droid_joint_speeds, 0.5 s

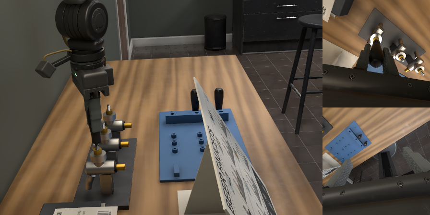R joints 150 -9 -132 96 -29 54 -157, 456 20 511, 0 0 -100, 0 -100 0, 110. L joints 87 63 -106 66 -72 6 139, 496 609 181, 0 0 -100, 69 -72 0, 26. Torso joints 904. Camera 67 1291 552, 35 -85 -40, -93 -36 -5

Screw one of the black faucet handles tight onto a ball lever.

[0.00, 0.00, 0.00, 0.00, 0.00, 0.01, 0.00, 0.00, 0.01, -0.02, -0.11, 0.00, 0.09, 0.04, 0.03, 1.00, -0.002]
